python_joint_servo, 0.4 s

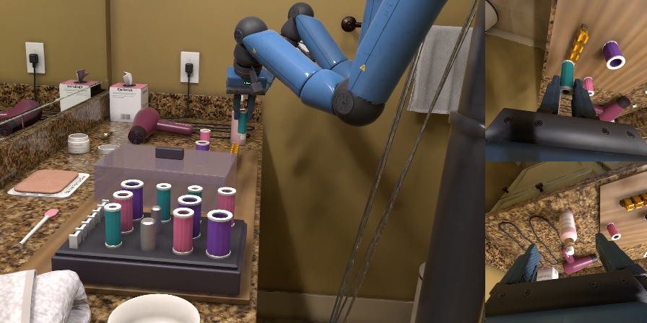R joints 49 -3 133 17 -112 -34, 355 -440 196, 39 -4 -92, 10 99 0, 94. L joints -44 16 100 15 -96 -35, 409 -179 153, 6 -41 -91, 99 13 0, 23. Torso joints 795. Base. Camera 356 1045 399, 4 -96 -29, -100 -6 6
right.servo_j([0.853, -0.052, 2.316, 0.292, -1.946, -0.601])
right.gripper.move(0.094)
left.servo_j([-0.765, 0.281, 1.738, 0.260, -1.675, -0.607])
left.gripper.move(0.023)
torso.move(0.795)
base.move(0.000, 0.000, 0.000)

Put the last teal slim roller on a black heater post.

right.servo_j([0.852, -0.053, 2.317, 0.290, -1.946, -0.601])
left.servo_j([-0.620, 0.089, 2.029, 0.219, -1.744, -0.465])
left.gripper.move(0.015)
